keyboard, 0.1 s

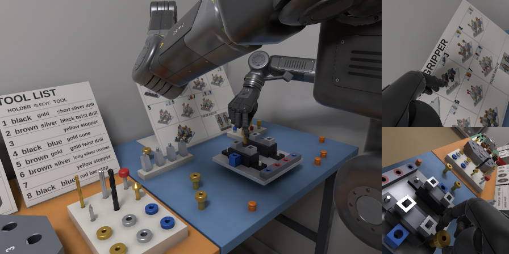R 160 334 815, -1 100 -1, -64 -1 -77, 4, tips 1 34 123, 27 60 125, 6 45 70, -10 42 62, -22 40 56. L -63 173 923, 0 100 0, 4 0 -100, 96, tips 15 12 123, 21 -106 124, 4 -106 125, -13 -107 122, -28 -104 102. Base. Camera 425, -2 36 93, 100 4 0

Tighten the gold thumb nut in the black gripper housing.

R> x4 index -2 0 0
